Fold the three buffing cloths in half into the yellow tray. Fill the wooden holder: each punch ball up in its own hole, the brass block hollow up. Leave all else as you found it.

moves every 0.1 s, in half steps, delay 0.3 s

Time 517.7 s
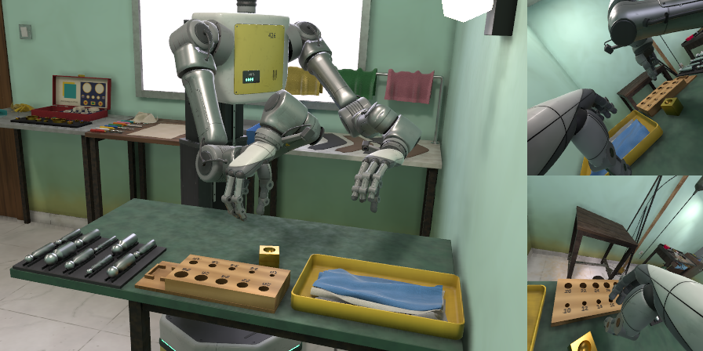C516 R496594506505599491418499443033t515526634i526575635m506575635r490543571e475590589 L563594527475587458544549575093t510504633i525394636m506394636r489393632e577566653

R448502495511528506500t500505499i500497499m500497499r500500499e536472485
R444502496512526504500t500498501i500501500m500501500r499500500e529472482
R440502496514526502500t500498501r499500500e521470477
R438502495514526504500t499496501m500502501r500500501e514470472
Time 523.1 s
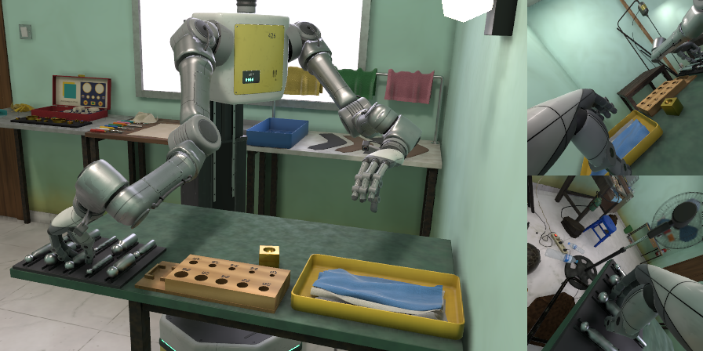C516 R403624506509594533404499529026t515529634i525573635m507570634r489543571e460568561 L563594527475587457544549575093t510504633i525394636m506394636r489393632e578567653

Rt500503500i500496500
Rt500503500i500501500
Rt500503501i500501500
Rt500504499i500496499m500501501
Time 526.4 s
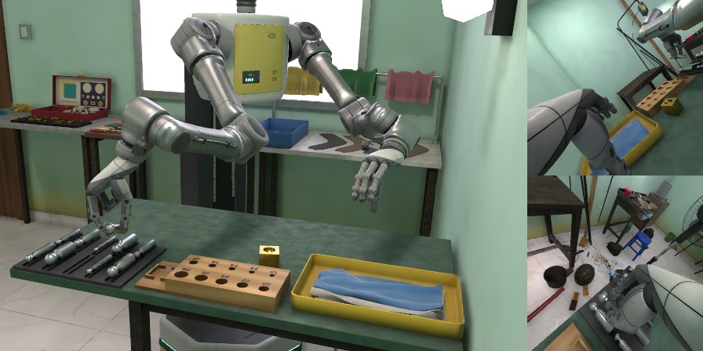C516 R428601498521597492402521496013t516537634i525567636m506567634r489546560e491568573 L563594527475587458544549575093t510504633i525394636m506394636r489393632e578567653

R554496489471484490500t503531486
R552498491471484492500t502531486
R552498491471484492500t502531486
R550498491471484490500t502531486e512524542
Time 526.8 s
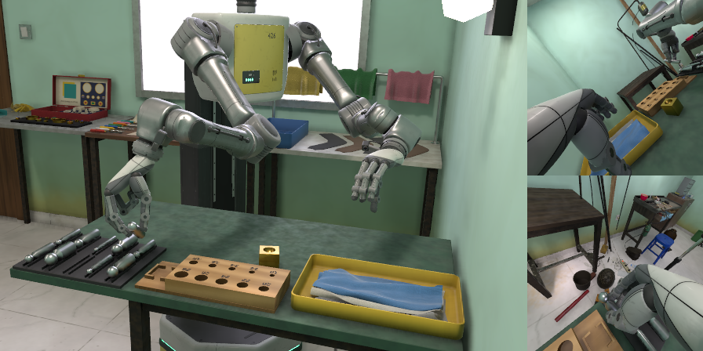C516 R439601495530593477405525480013t516538634i525567636m506567634r489546560e499570580 L563594527475587458544549575093t510504633i525394636m506394636r489393632e578567653

R550498491471484490500t502531486e498536546
R550500491471482490500t502531486e487544551
R552500489471482490500t502531486e483544550
R552502489471484490500t502531486e477546549
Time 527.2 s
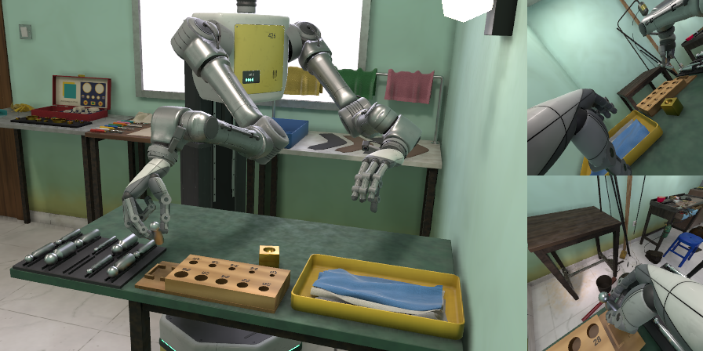C516 R450600492539584462410525464013t516537634i525567636m506567634r489546560e503573589 L563594527475587458544549575093t510504633i525394636m506394636r489393632e578567653

R552502489471484490500t502531486e467550550
R554502489471484490500t502531486e457552550
R556502488471484490500t502531486e449550547
R560504486471482490500t502531486e446548543
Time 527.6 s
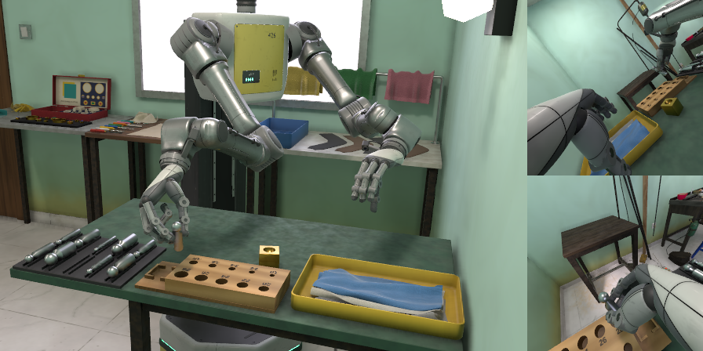C516 R461600488549573452417522449013t516537634i525567636m506567634r489546560e500582599 L563594527475587458544549575093t510504633i525394636m506394636r489393632e577566653

R563502485471482488500t502531486e442544536
R565502485471484488500t502531486e440538528
R567502483473484490500t501531486e441530520
R569504483475486490500t501531486e444524510
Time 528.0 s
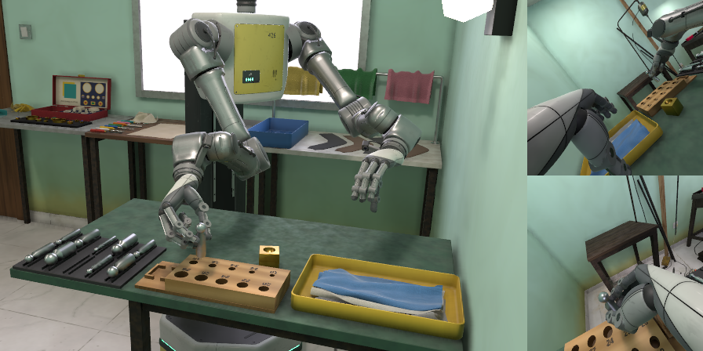C516 R472601485558561446424516437013t516537634i525567636m506567634r489546560e491592608 L563594527475587458544549575093t510504633i525394636m506394636r489393632e577566653

R565506481479488493500t501531486e450518499
R559508482481488493500t501531486e457514492
R551510483485490494500t501531486e467506487
R544512486488494496500t501531486e478502485
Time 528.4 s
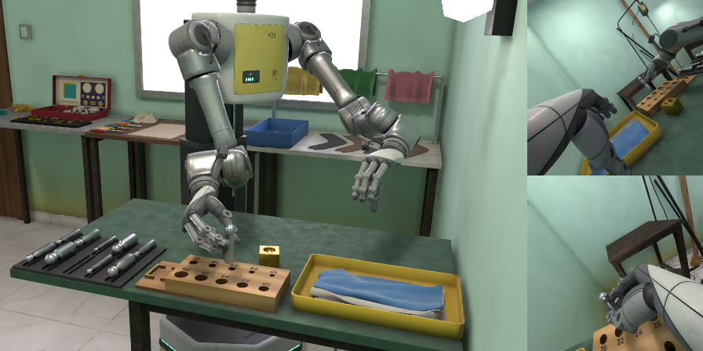C516 R488601480569545443433507426013t516537634i525567636m506567634r489546560e480598613 L563594527475587457544549575093t510504633i525394636m506394636r489393632e577566653

R534516491492496497500t501531486e494498487
R525518493t501531486
R517518496498498500500t501531486
R508516499t501531486
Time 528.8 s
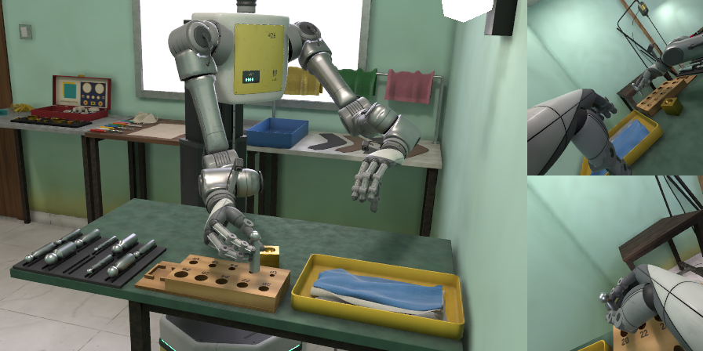C516 R500603476574536443439502421013t516537634i525567636m506567634r489546560e473600611 L563594527475587457544549575093t510504633i525394636m506394636r489393632e578566653

R500510502t501530486
Rt501530486
Rt500530487
Rt500530487
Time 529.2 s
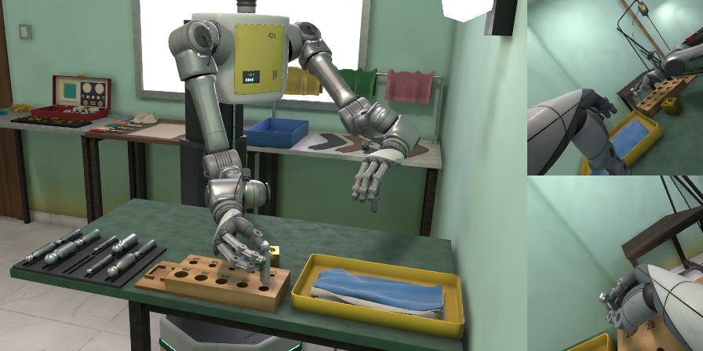C516 R504607475575535444440500420013t516537634i525567636m506567634r489546560e474600611 L563594527475587458544549575093t510504633i525394636m506394636r489393632e578567653

R502496502498500500500t500530487
R500498502t500530487
R500500502496500501500t500530487
R499502504495500503500t500530487
R499502504495500503500t500530487
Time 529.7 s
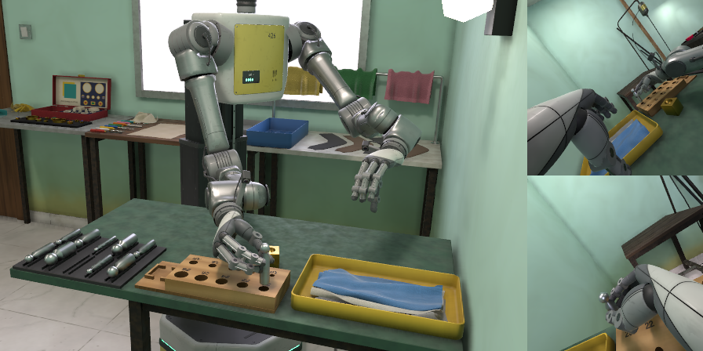C516 R504608475575535444440500420013t516537634i525567636m506567634r489546560e474600611 L563594527475587458544549575093t510504633i525394636m506394636r489393632e578567653

R499504504t500530487
R500504502t500530487
R500506502t500530487
R500504502t500530487
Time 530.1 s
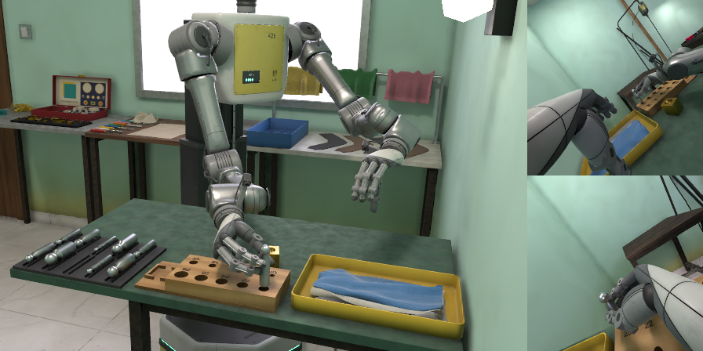C516 R504609475575534443440497420013t516537634i525567636m506567634r489546560e474600611 L563594527475587458544549575093t510504633i525394636m506394636r489393632e578567653

R499504504t500530487
R499504504t499530487
R499506504t499530487
R499506504t499530487
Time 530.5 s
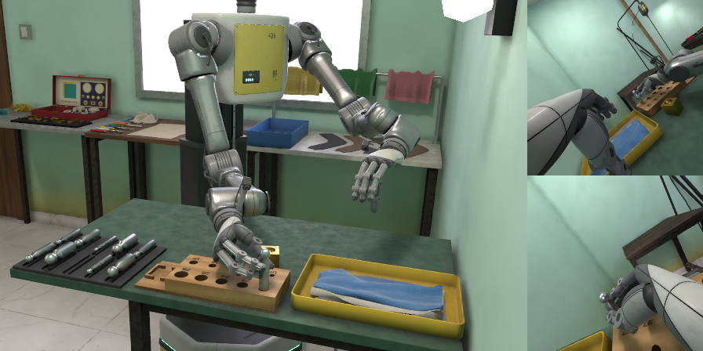C516 R504611475574534443440497420013t516537634i525567636m506567634r489546560e474600611 L563594527475587458544549575093t510504633i525394636m506394636r489393632e578567653

R499504504t499530487
R500504502t499530487
Rt499530487
Rt499530487
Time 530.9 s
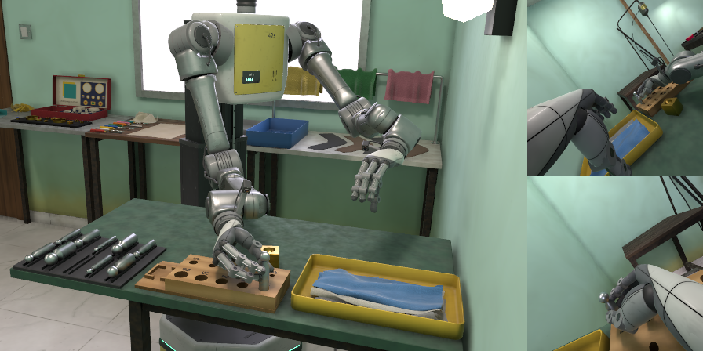C516 R504613475574534443440497420013t516537634i525567636m506567634r489546560e474600611 L563594527475587458544549575093t510504633i525394636m506394636r489393632e578567653

R499496504t499530487
Rt499530487
Rt499523491i498486495m500490496
Rt499508498i499495499m500496499
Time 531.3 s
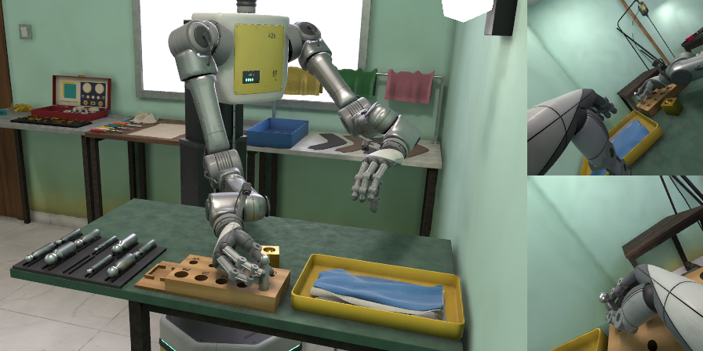C516 R504614475574534443440497420013t516537634i525567636m506567634r489546560e475600611 L563594527475587458544549575093t510504633i525394636m506394636r489393632e578567653

Rt500499500i500501500m500501500
hold
Ri500501500
Rt500500499i500501500m500501500
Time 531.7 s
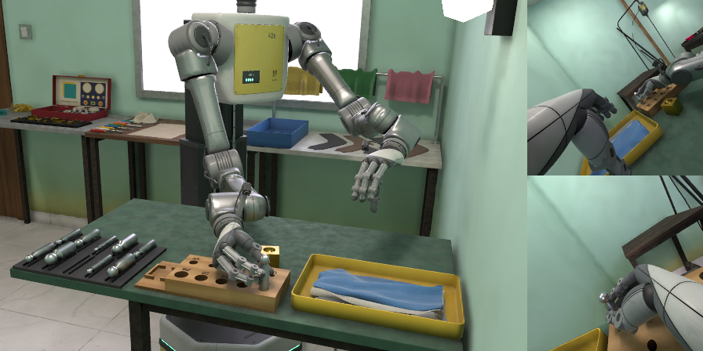C516 R504614475574534443440497420014t516537634i525567636m506567634r489546560e475600611 L563594527475587458544549575093t510504633i525394636m506394636r489393632e578567653

Rt500498500i500503500m500503500
Rt499491500i500507500m500508500r500499503
Rm500508501r500498506
Rm501505501r500498508
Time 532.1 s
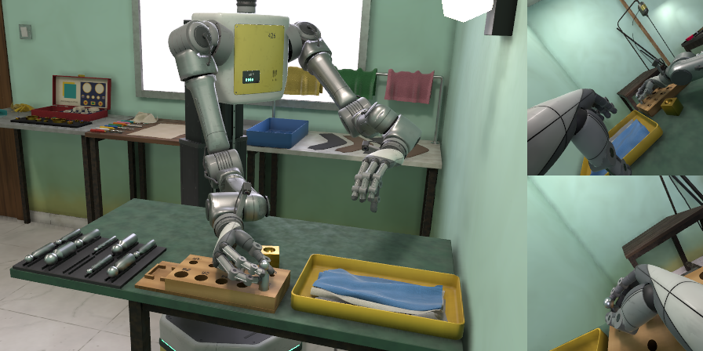C516 R504614475574534443440497420017t516535634i525568636m506569634r489546560e475600611 L563594527475587457544549575093t510504633i525394636m506394636r489393632e578567653

Rm501501501r500498507
Rm501498500r500499505
Rr500500503
Rm500498500
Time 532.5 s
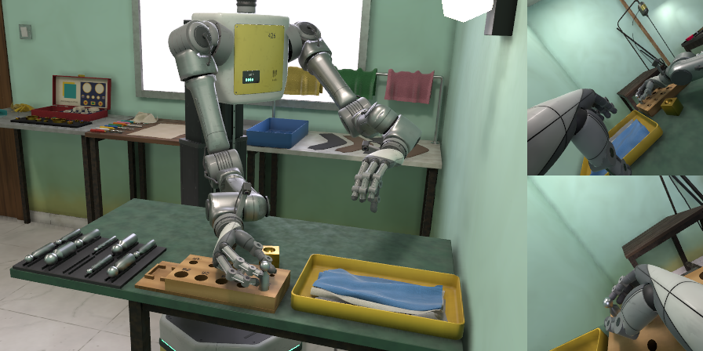C516 R504614475574534443440497420033t515527634i525575636m506577635r489544566e475600611 L563594527475587457544549575093t510504633i525394636m506394636r489393632e578566653

hold
R499496504
R491490509
R481482518502502500500
R470476526504502501500e473512516
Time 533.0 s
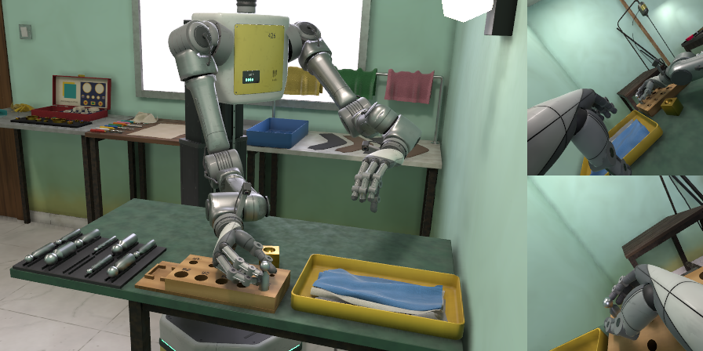C516 R504614475574534443440497420032t515526634i525575636m507575635r489544571e475600611 L563594527475587457544549575093t510504633i525394636m506394636r489393632e577566653

R463472533504502501500e457516520
R448472537508504503500e454516524
R440474542514508504500e464514525
R431476545521512507500
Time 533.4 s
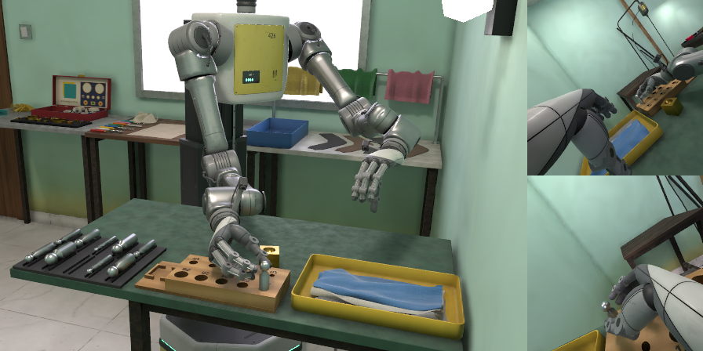C516 R500611477574535442439498421032t515526634i525575636m507575635r489544571e472601614 L563594527475587458544549575093t510504633i525394636m506394636r489393632e577566653

R429476547525516510500e470508514
R429478543529518510500e454506500
R434480537531518510500e439504485
R441482532533518511500e445500474
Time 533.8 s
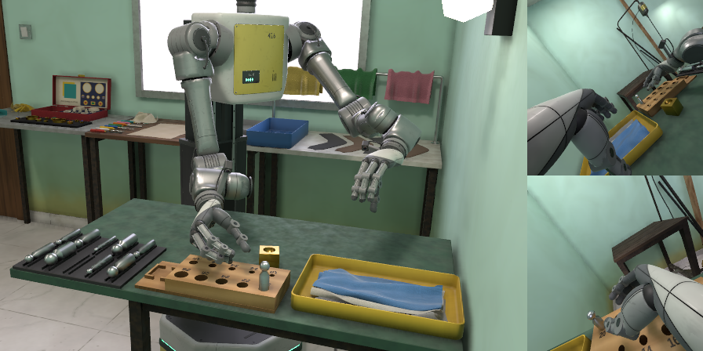C516 R488607485569543442435503424032t515526634i525575636m507575635r489544571e464605620 L562594527475587458544549575093t510504633i525394636m506394636r489393632e577566653

R447484531533518511500e470496468
R450486527533518511500
R452486526533518511500
R454488524533518511500
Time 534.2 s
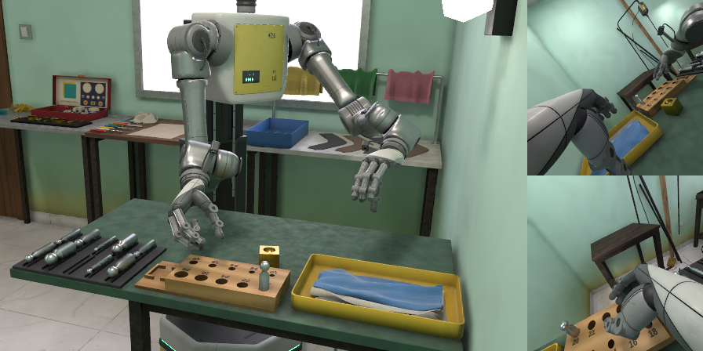C516 R474604493558559444425513435032t515526634i525575636m507575635r489544571e454606619 L562594527475587458544549575093t510504633i525394636m506394636r489393632e577566653

R452490526533518511500
R452490526533518511500
R452490526533518511500
R450490525533518511500
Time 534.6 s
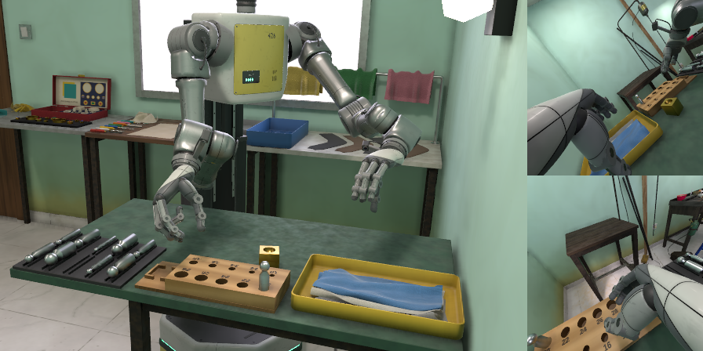C516 R465602498548572451417520448032t515526634i525575636m507575635r489544571e454604613 L563594527475587457544549575093t510504633i525394636m506394636r489393632e578566653

R448492527533520511500e493480453
R445494529533520511500
R444494528533518511500e504480456
R444496526533518511500e541476455
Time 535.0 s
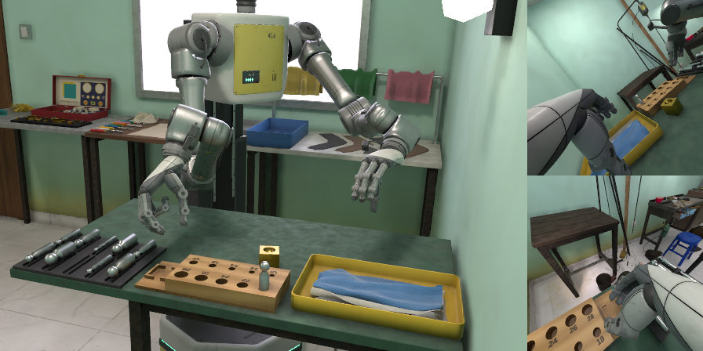C516 R455601504537585462410524464032t515526634i525575636m507575635r489544571e455601604 L563594527475587457544549575093t510504633i525394636m506394636r489393632e578566653

R448498525533518511500e577470456
R454500526533518511500e587462456
R456502526535520511500e573460456
R454504526535520513500e551462457
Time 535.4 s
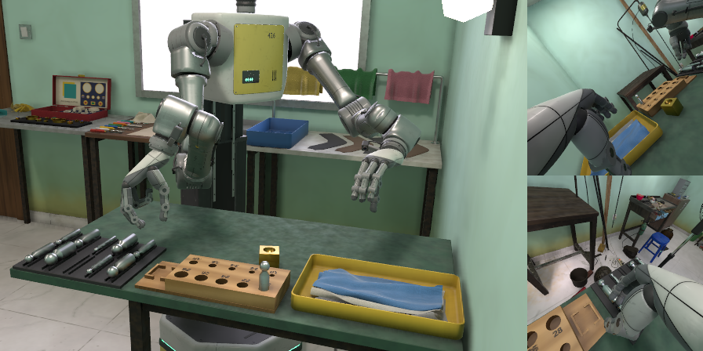C516 R441601510526594479404523485032t515526634i525575636m507575635r489544571e456598597 L562594527475587457544549575093t510504633i525394636m506394636r489393632e578566653

R450504525533518513500e534464458
R448504527533518511500e520468460
R444506528533518511500e507472463
R437508534531518510500e499476465
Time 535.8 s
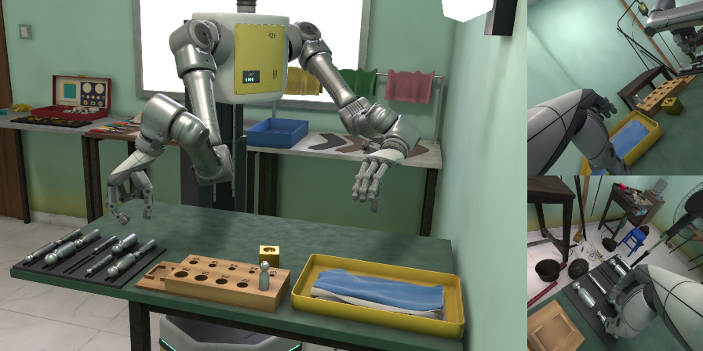C516 R431602516518598499402518503032t515526634i525575636m507575635r489544571e470591588 L563594527475587457544549575093t510504633i525394636m506394636r489393632e578566653

R430512537529516510500e494478471
R430516539523512509500e495484477
R430518539517510506500e496488483
R436522536511506506500e500490486
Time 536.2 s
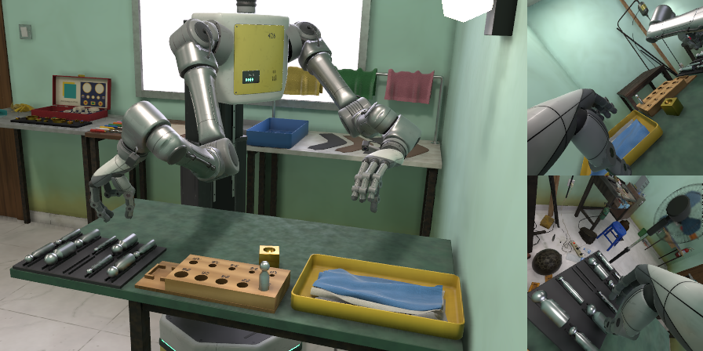C516 R419603523513597518402509519032t515526634i525575636m507575635r489544571e472585581 L563594527475587457544549575093t510504633i525394636m506394636r489393632e578567653

R443528532510504503500e503490490
R456538526e505492495
R467542520504500503500e506494497
R482544512e512494498
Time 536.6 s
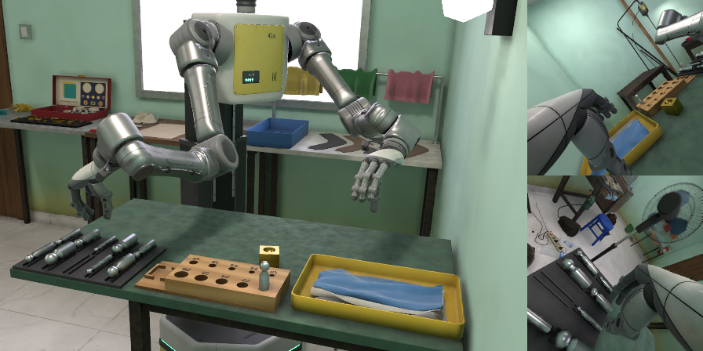C516 R405607531511595530404502528032t515526634i525575636m507575635r489544571e471583578 L563594527475587457544549575093t510504633i525394636m506394636r489393632e578567653

R495542505e508500501
R502538502e503504505
R502532502
R500524502
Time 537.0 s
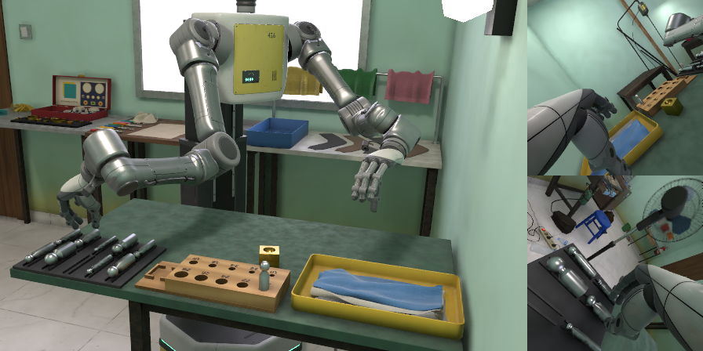C516 R398615535510594533404500529032t515526634i525575636m507575635r489544571e472581577 L563594527475587457544549575093t510504633i525394636m506394636r489393632e578566653

R499518504
R499510504
hold
hold
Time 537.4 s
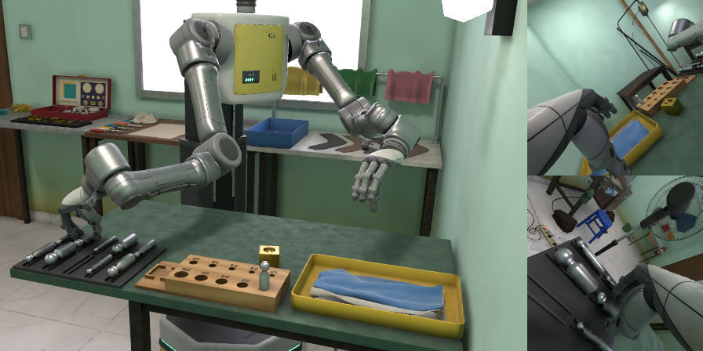C516 R398622535510594533404500529032t515526634i525575636m507575635r489544571e472583578 L563594527475587457544549575093t510504633i525394636m506394636r489393632e578567653

Rt500502501i501495500m500497500
Rt500503501i501494500m500495500
Rt501504501i500494500m500495500
Rt501505500i500493500m500495500
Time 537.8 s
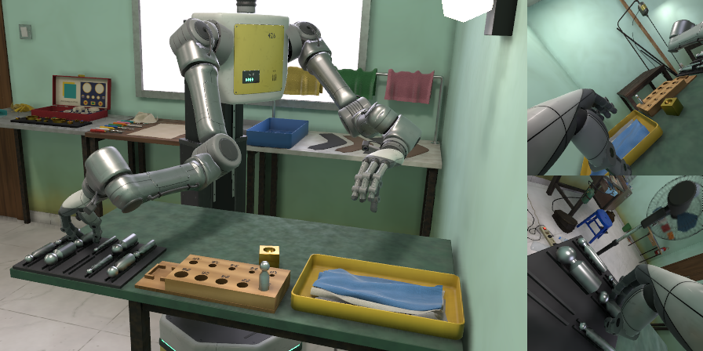C516 R398624535509594533404499529032t515526634i525575636m507575635r489544571e472583579 L563594527475587457544549575093t510504633i525394636m506394636r489393632e578566653

Rt501506500i500493500m500495500
Rt501506500i500493500m500495500
Rt500502500i500498499m500500499
Rt501513496i499491497m500494497r500500499
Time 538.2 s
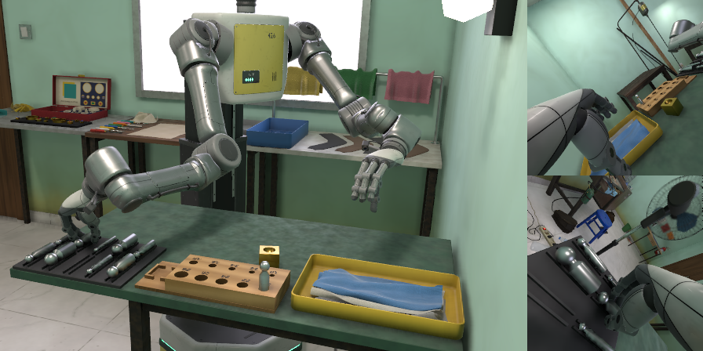C516 R397624535509594533404499529021t515531635i526568636m507569636r489544571e472583579 L563594527475587457544549575093t510504633i525394636m506394636r489393632e578566653

Rt503526490i498485494m499488494r500500497
Rt504535484i497480492m499483492
Rt504533485r500500497
Rt504533485i496480492m499482492r500500497
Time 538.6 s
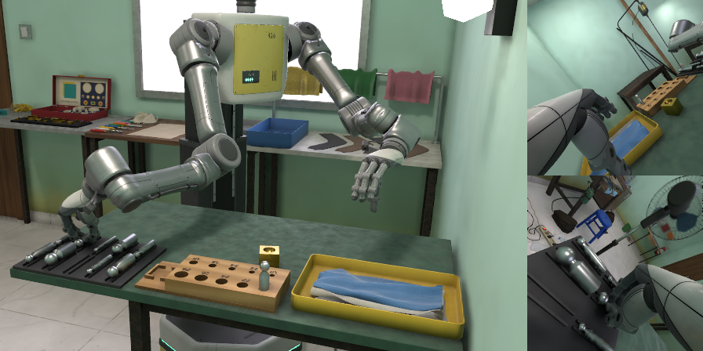C516 R397624535509594533404499529017t516534635i526567636m507568635r489544570e472583579 L563594527475587457544549575093t510504633i525394636m506394636r489393632e578566653

Rt503532485r500500497
Rt503532485r500500497
Rt503533485r500501497
R502494502t503533486r500501497
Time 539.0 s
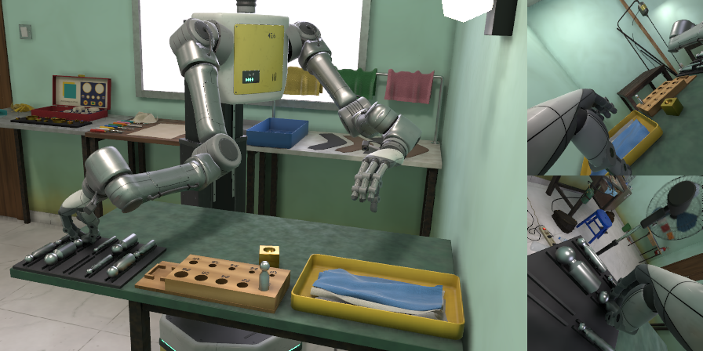C516 R397624535509594533404499529015t516535634i526566636m507567635r489544566e472583579 L563594527475587457544549575093t510504633i525394636m506394636r489393632e578566653

R502484502t503533486r500501497
R502472502t503530488i497482493m499484493
R502460502t502525491i497484495m499487495r500501498
R506450499498500500500t502523492i498485495m499488495
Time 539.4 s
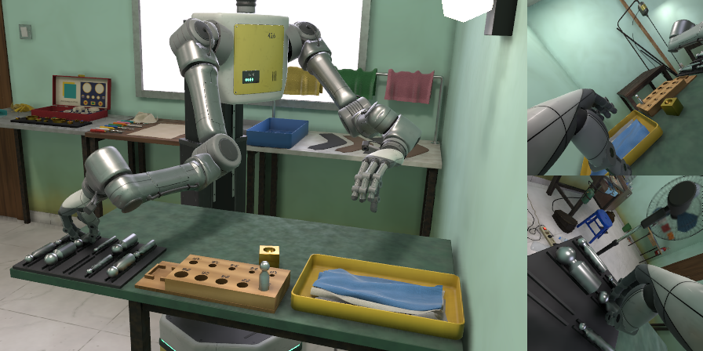C516 R398624535509594533404500529015t516535634i526566636m507567635r489545563e472583579 L563594527475587458544549575093t510504633i525394636m506394636r489393632e578566653

R513442496496498497500t502527489i497484494m499486494r500502499
R524444489490494497500t503531487i497483493m499485493
R534452485483490494500t504534485i496481492m498484492
R541460482477486493500t504534485
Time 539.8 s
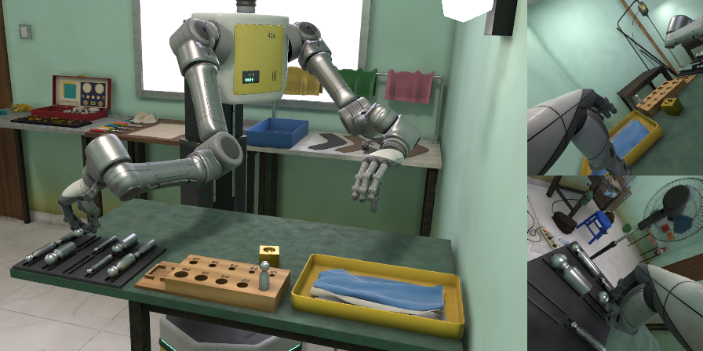C516 R399616534510594532404500528015t516534634i526565636m507566635r489546560e473582577 L563594527475587458544549575093t510504633i525394636m506394636r489393632e578567653

R545464478475484492500t504534485
R548470476473484490500t503534485
R548474474471482490500t503534485
R548478474469482490500t503534486
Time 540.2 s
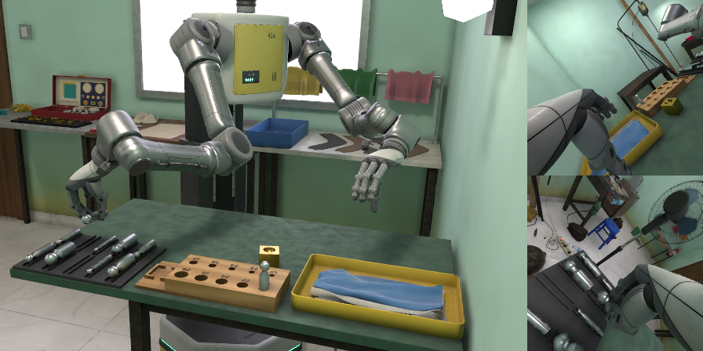C516 R406607530512597520402507520015t516535634i525565636m506566635r489547560e480578577 L563594527475587458544549575093t510504633i525394636m506394636r489393632e578566653

R550482477471482490500t503534486
R550484477471484490500t503534485
R548486474471484492500t503534485
R548488474469482492500t503534485
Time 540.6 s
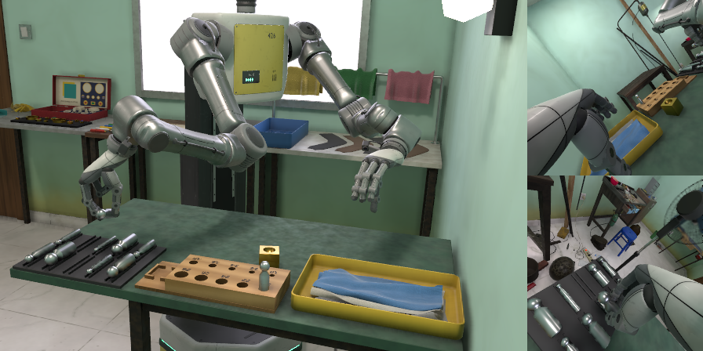C516 R416603523517598502402517505015t516535634i525565636m505566635r489547560e489576579 L563594527475587458544549575093t510504633i525394636m506394636r489393632e578566653

R550490473469482490500t503534485
R552494473469482490500t503534485
R552496473471482490500t502534485
R550498473471482490500t502534485
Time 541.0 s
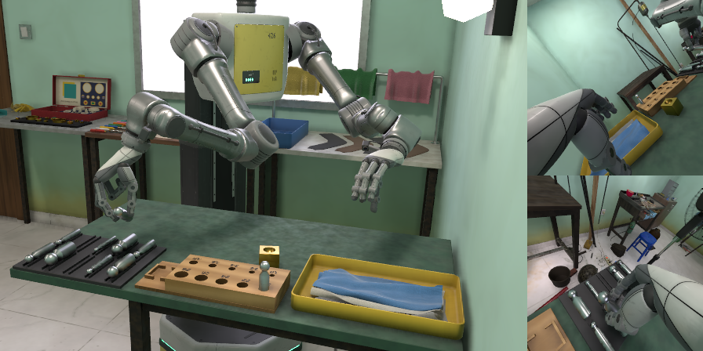C516 R426601517524596484403522489015t516535634i525565636m505566635r489547560e497575584 L563594527475587458544549575093t510504633i525394636m506394636r489393632e578566653

R551498471469484490500t502534486
R549500470469484490500t502534486
R549500470469482490500t502534485
R547500468469482492500t502534485
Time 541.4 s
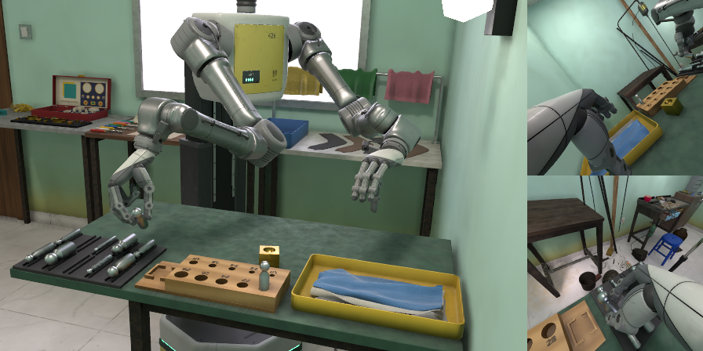C516 R437600510534589469408525471015t516535634i525565636m505566635r489547560e502575590 L563594527475587458544549575093t510504633i525394636m506394636r489393632e578566653

R549500468469482492500t502534485
R549500468469484490500t502534486
R551500469471484490500t501534486
R553502467471482490500t501534485
